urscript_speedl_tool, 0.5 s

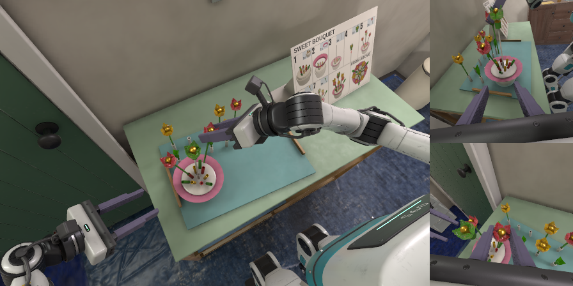R -26 510 303, -70 67 24, 55 30 78, 37. L -198 599 138, 62 56 55, 67 0 -75, 60. Camera 765, -2 88 47, 100 2 0

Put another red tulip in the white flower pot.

speedl(in_tool([-0.018, -0.002, 0.017, -0.01, -0.02, 0.00]), a=5) # right
rq_move(194) # right
speedl(in_tool([0.000, 0.000, 0.000, 0.00, 0.00, 0.00]), a=5) # left
rq_move(135) # left
